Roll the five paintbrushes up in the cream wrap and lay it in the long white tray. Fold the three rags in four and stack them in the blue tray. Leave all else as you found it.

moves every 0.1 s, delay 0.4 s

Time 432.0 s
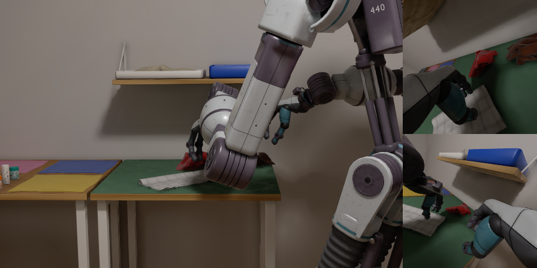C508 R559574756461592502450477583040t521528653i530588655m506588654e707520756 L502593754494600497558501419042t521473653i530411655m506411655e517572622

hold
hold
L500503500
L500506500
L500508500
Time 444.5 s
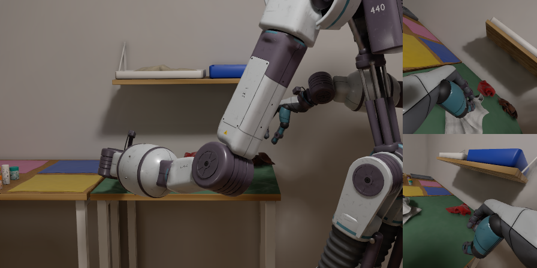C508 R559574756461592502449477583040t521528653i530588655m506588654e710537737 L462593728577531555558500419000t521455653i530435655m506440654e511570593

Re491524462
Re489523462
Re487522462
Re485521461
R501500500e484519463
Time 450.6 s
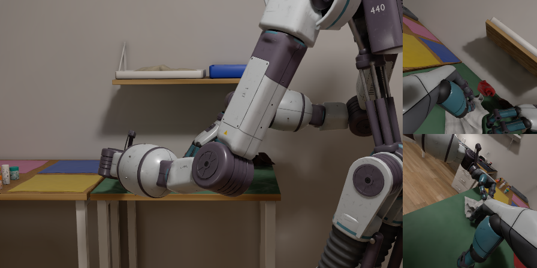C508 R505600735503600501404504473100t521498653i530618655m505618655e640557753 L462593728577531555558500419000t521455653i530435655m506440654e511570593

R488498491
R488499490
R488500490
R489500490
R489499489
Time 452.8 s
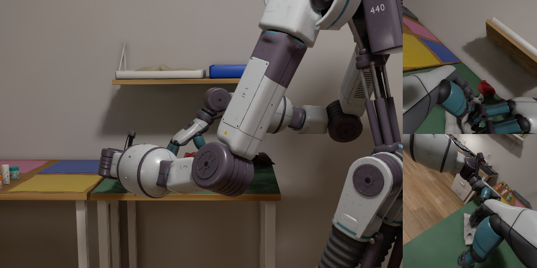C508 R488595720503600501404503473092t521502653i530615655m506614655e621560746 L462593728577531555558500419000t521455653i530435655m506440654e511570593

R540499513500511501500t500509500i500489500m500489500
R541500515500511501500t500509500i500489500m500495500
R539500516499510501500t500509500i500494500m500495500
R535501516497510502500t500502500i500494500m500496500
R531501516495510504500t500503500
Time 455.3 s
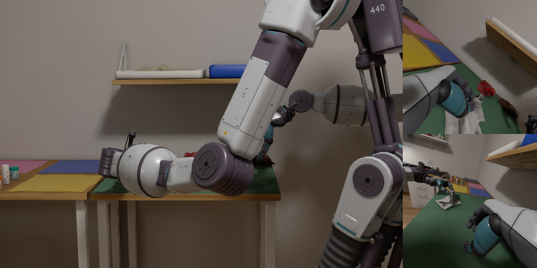C508 R543589749473593474409484538037t521530653i530586654m506587655e695547739 L462593728577532555558500419000t521455653i530435655m506440654e511570593

L510480507492500511500
L510481507492500511500
L511482508492500510500
L511484508492500510500
L511484508492501511500
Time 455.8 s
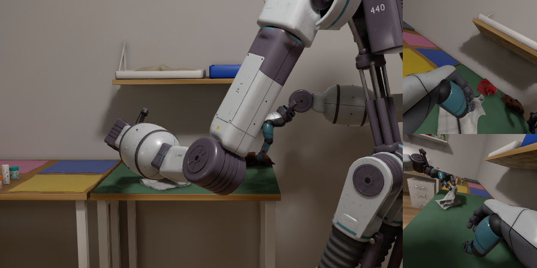C508 R543589749473593474409484538037t521530653i530586654m506587655e695547739 L466583731570551550558500419000t521455653i530435655m506440654e505566587

L511486508492501511500
L511486508492500511500
L512489508492500511500
L512490509492500511500
L511492509492500510500
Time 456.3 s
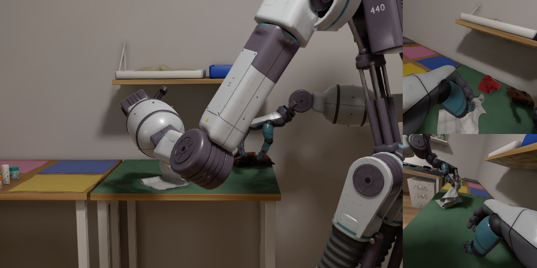C508 R543589749473593474409484538037t521530653i530586654m506587655e695547739 L471575734557571541558500419000t521455653i530435655m506440654e498562587

L511494509492500510500
L512496509492501511500
L512496509492501511500
L510497508493500510500
L508498506494500508500
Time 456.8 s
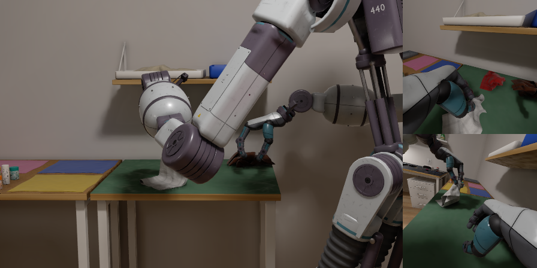C508 R543589749473593475409484538037t521530653i530586654m506587655e695547739 L477569738541586530559500419000t521455653i530435655m506440654e493560594

L506499504496500505500
L503499502498500502500
L501500501499500501500
hold
hold
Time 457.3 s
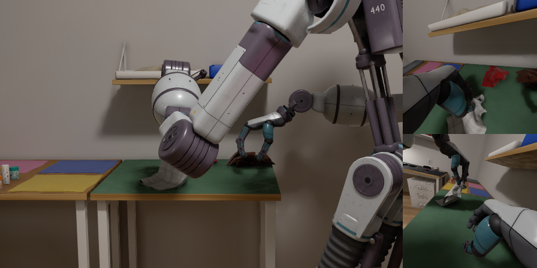C508 R543589749473593475409484538037t521530653i530586654m506587655e695547739 L481568742523596517558500419000t521455653i530435655m506440654e490558603

hold
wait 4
L500500500500503500500
L500500499499506501500
L500499499499508501500
L500498500500511501500
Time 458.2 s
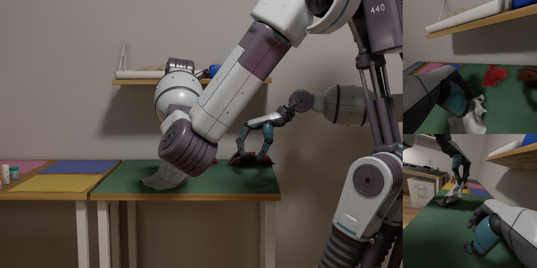C508 R543589749473593474409484538037t521530653i530586654m506587655e695547739 L482568742521597516558500419000t521455653i530435655m506440654e490558605

L499498500500513502500
L499498499500513502500
L500498500499513502500
L500498500499513502500
L499498500500513502500
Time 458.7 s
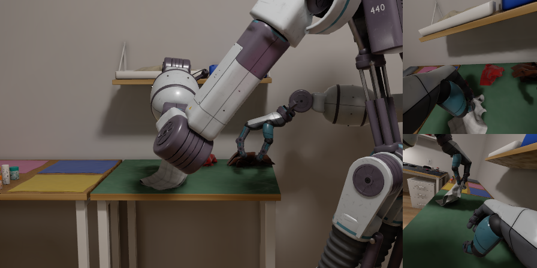C508 R543589749473593474409484538037t521530653i530586654m506587655e695547739 L482567742521597512548501412000t521455653i530435655m506440654e487556605

L499498499500513501500
L500499499499514501500
L500498500499514502500
R500500500 L500499500499513502500
L500499500500513501500
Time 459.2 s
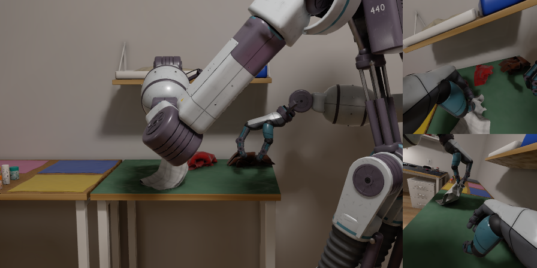C508 R543589749473593474409484538037t521530653i530586654m506587655e695547739 L482566742519598506524502403000t521455653i530435655m506440654e481550604

L500498499500513501500
L500499499499513502500
L501499500499513502500
L501500500500513502500
L500499500501514502500
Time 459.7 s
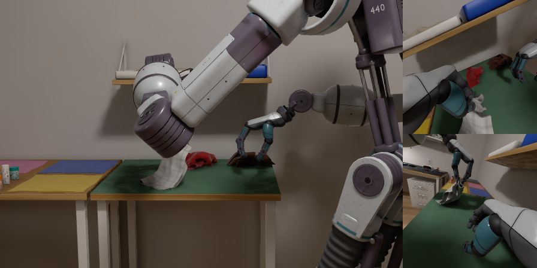C508 R543589749473593475409484538037t521530653i530586654m506587655e695547739 L482566741517599501499501400000t521455653i530435655m506440654e476546607

L500499499501514501500
L501499499501513501500
L501499499501513502500
L501499500501513502500
L501500500501513502500
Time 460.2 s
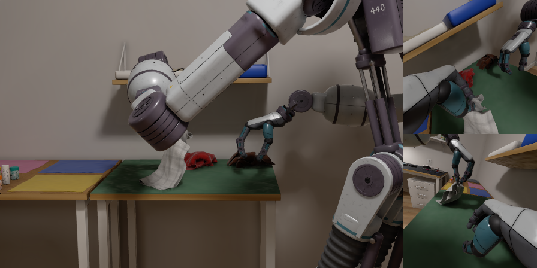C508 R543589749473593474409484538037t521530653i530586654m506587655e695547739 L482565741512599497473500404000t521455653i530435655m506440654e472542610

L501499499501513502500
L500499499501513501500
L501500499501513501500
L501500499501513502500
L501499499501513502500
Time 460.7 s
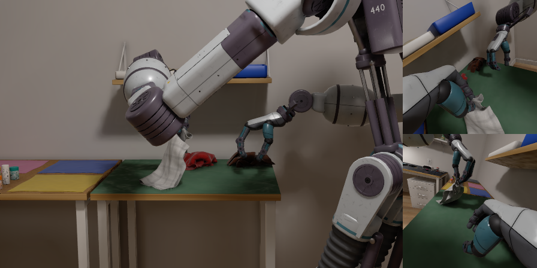C508 R543589749473593475409484538037t521530653i530586654m506587655e695547739 L482565740508600497450501413000t521455653i530435655m506440654e470539613

L501499499501514502500
L501500499501514502500
L502500499501513502500
L502500499500512502500
L501500500500512501500
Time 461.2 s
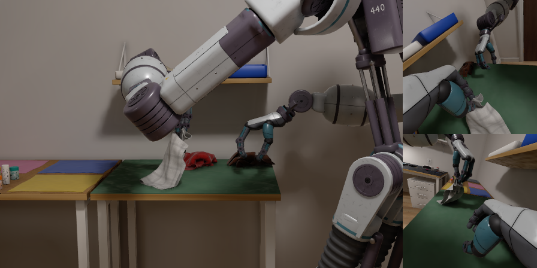C508 R543589749473593475409484538037t521530653i530586654m506587655e695547739 L483565740504600498430502429000t522455653i530435655m506440654e469537617

L500500500501510501500
L501500500501507501500
hold
hold
hold
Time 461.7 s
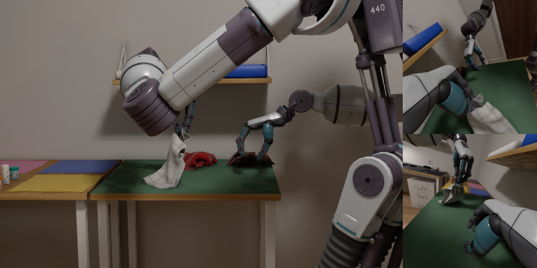C508 R543589749473593475409484538037t521530653i530586654m506587655e695547739 L483565739501600499415500448000t522455653i530435655m506440654e467534622

hold
hold
L500500500499498499500
L501500501499495499500
L501500501499491499500
L502500501499489498500
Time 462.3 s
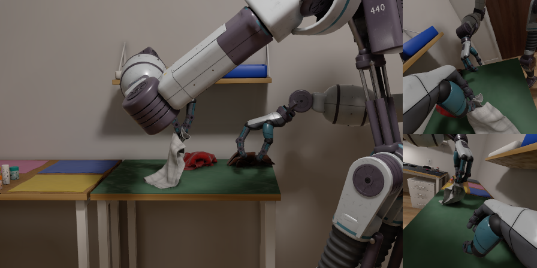C508 R543589749473593474409484538037t521530653i530586654m506587655e695547739 L483565739500600500412500453000t522455653i530435655m506440654e467534623

L502500502498488497500
L502501502498487498500
L503502502499487498500
L503502502499487497500
L503502502498487497500
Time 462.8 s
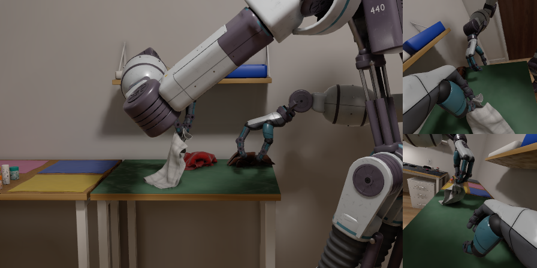C508 R543589749473593474409484538037t521530653i530586654m506587655e695547739 L484565740503600498419501441000t522455653i530435655m506440654e468535621

L504502502498487498500
L504503502499487498500
L504502502499487498500
L504503502498487497500
L504503502498487497500
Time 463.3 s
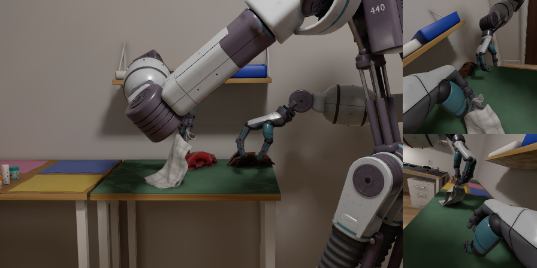C508 R543589749473593474409484538037t521530653i530586654m506587655e695547739 L486566741508600495436501423000t521455653i530435655m506440654e470538618

L504503502499487498500
L504503501499487498500
L505504501498487497500
L505503502498487497500
L505504502499487497500
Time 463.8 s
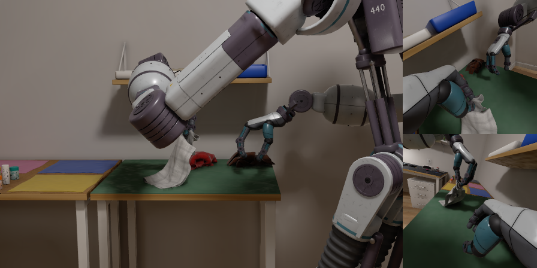C508 R543589749473593474409484538037t521530653i530586654m506587655e695547739 L488567742514599494457501409000t521455653i530435655m506440654e472541615

L505504501499488497500e505505493
L505505501499488497500
L505505502499487497500
L507507501499487496500
L506505501499487497500
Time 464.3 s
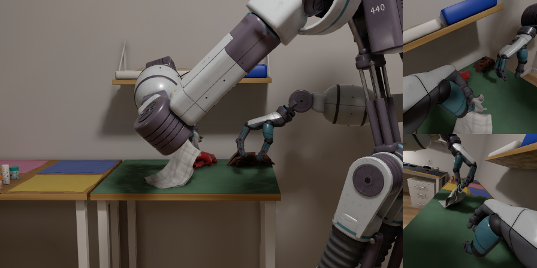C508 R543589749473593474409484538037t521530653i530586654m506587655e695547739 L491569743521598495481499402000t521455653i530435655m506440654e476545612

L506507501498487497500
L507507502499487497500
L507508501499487497500
L508508501499487496500
L508508501499488496500
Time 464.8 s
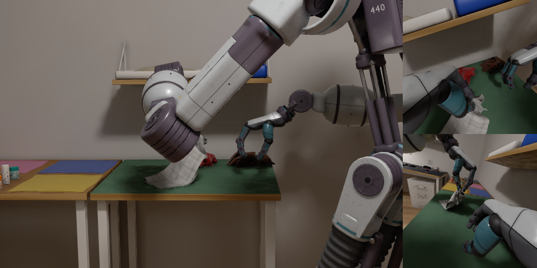C508 R543589749473593474409484538037t521530653i530586654m506587655e695547739 L495572744528596499505497400000t521455653i530435655m506440654e480549609

L508509501498488497500
L508509501498487497500
L509510501497487496500
L510511501497488496500
L510512502497490497500
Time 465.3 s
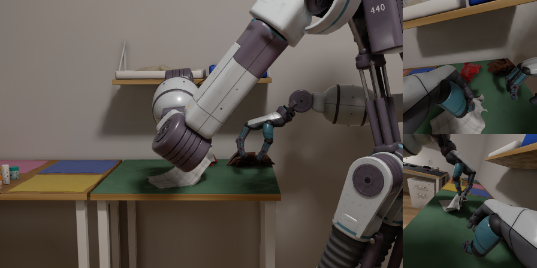C508 R543589749473593474409484538037t521530653i530586654m506587655e695547739 L499576744534594504529493405000t521455652i530435655m506440654e487555607

L508510501498492497500
L506508500498494498500
L503504500499496499500
hold
hold
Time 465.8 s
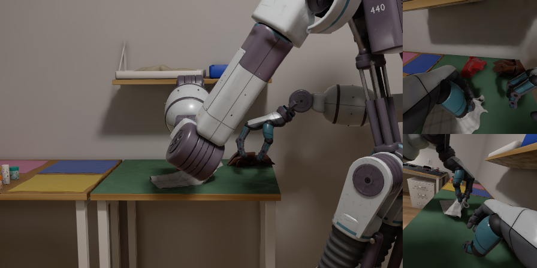C508 R543589749473593474409484538037t521530653i530586654m506587655e695547739 L504582745540592507548486414000t521455652i530435655m506440654e495561608

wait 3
L501504500499500501500
L503508501
L504511503499500502500
L503513504499501502500
L502513506498500503500
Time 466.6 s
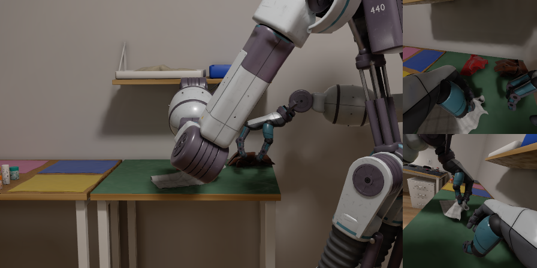C508 R543589749473593474409484538037t521530653i530586654m506587655e695547739 L505584745540591508552484416000t521455652i530435655m506440654e497563608

L500512508498500504500
L498510512499500505500
L496508515499499506500
L496507516498499507500
L496507515498499507500
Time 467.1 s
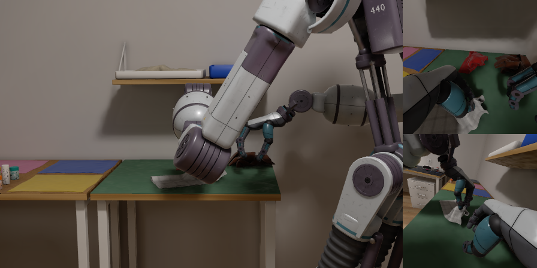C508 R543589749473593475409484538037t521530653i530586654m506587655e695547739 L507590747537593505553484417000t521455652i530435655m506440654e499564610

L496508515498499508500
L496508515498499509500
L496508514498499510500
L498509513499500510500
L497510512499500510500
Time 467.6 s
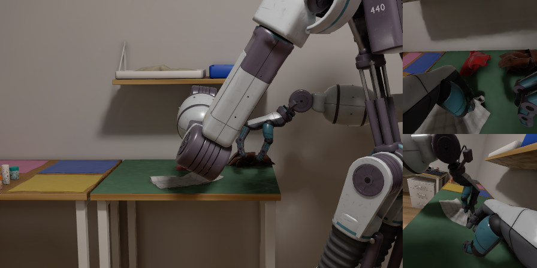C508 R543589749473593475409484538037t521530653i530586654m506587655e695547739 L504595755525597502555487418000t521455652i530435655m506440654e500564618

L498510510499499510500
L499509508500499508500
L500508505500500506500
hold
hold
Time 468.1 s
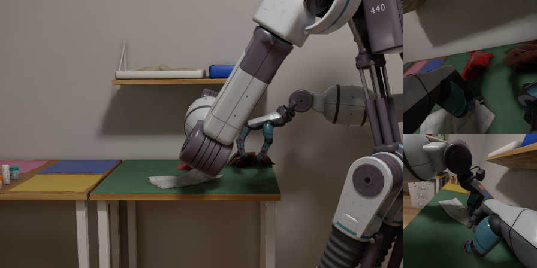C508 R543589749473593475409484538037t521530653i530586654m506587655e695547739 L502600762507600499558495418000t521455652i530435655m506440654e502563626

L500500500
hold
hold
L503501500
L506502501e501500500
L508502501501500501500e501501500
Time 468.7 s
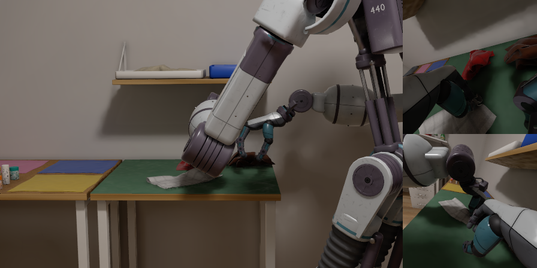C508 R543589749473593474409484538037t521530653i530586654m506587655e695547739 L501603764500600499558499418000t521455652i530435655m506440654e503564628

L507502501
L507503500
L506502501500499500500
L504502500
L502501500
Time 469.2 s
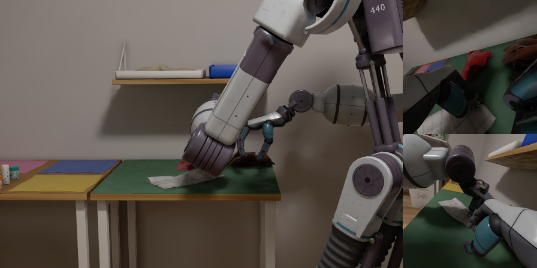C508 R543589749473593474409484538037t521530653i530586654m506587655e695547739 L504603764499600500558501418000t521455652i530435655m506440654e504564629

hold
hold
Li499511496
Lt502492497i499503498m500496499
Lt501507500i500485501m499484501
Lt501518501i500479500m499469503
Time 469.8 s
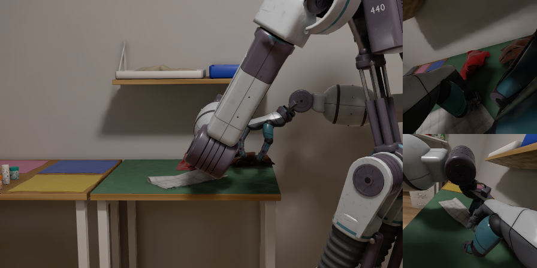C508 R543589749473593474409484538037t521530653i530586654m506587655e695547739 L506604764499600500559500419000t521455652i530435655m506440654e505565629

Lt501521501m500475501
Lt500514501i500486500m500484500
Li500493500m501496499
Lm500499500
hold
hold
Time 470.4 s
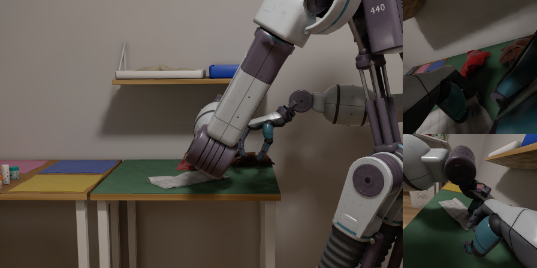C508 R543589749473593474409484538037t521530653i530586654m506587655e695547739 L506604764499600500559501419036t522471653i530416655m506413655e505565629

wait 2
L500501500
L500502500
L500502500
L500501500
L500501500
L500502500
hold
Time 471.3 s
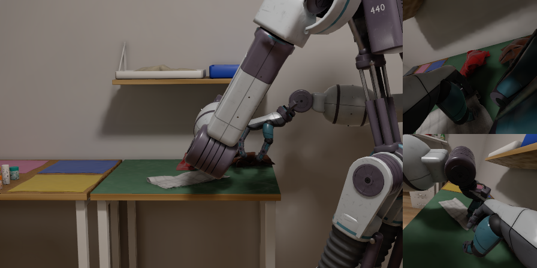C508 R543589749473593474409484538037t521530653i530586654m506587655e695547739 L506604764499600500559500419043t522474653i530410655m506410655e505565629

hold
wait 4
L500495500
L500487499
L499478499
L499474497
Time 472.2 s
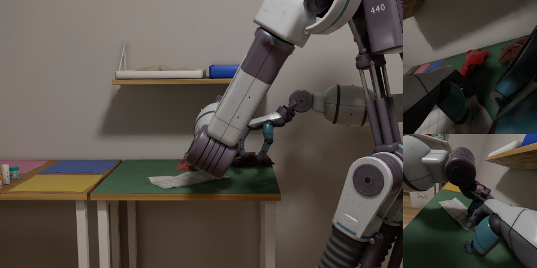C508 R543589749473593474409484538037t521530653i530586654m506587655e695547739 L506605764500600500559500419042t521473653i530410655m506410655e506565629

L499474496
L498478494500501500500
L496481492501501500500e490495494
L494481490
L491482487501500501500
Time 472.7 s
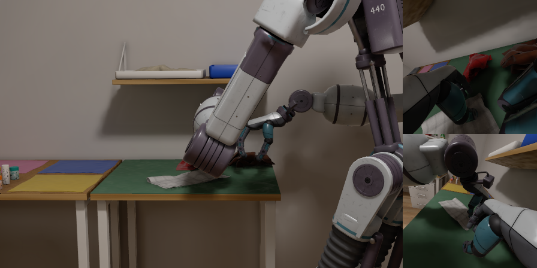C508 R543589749473593474409483538037t521530653i530586654m506587655e695547739 L506597764499600501559501419042t521473653i530410655m506410655e504564629

L490483485
L488484482501500501500
L486484480
L484486477501500500500
L482486475501500501500
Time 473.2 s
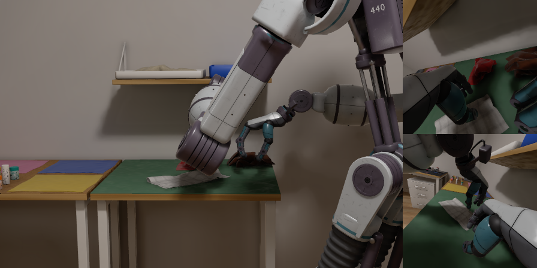C508 R543589749473593474409484538037t521530653i530586654m506587655e695547739 L503585759499600502558503418042t521473653i530410655m506410655e499562626

L480488472e485492472
L479489470501500501500e484490469
L477491468
L476493466
L475495466501500501500
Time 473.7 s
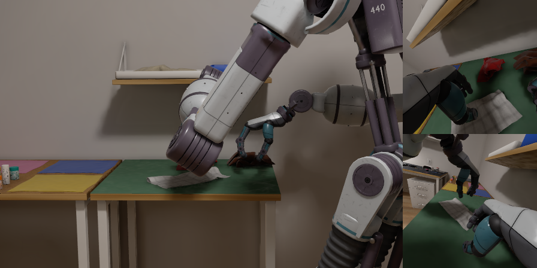C508 R543589749473593474409484538037t521530653i530586654m506587655e695547739 L495577748497600505558506419042t521473653i530410655m506410655e494560615

L475496467
L480498472
L485499480
L492501489e496493486
Le497496495
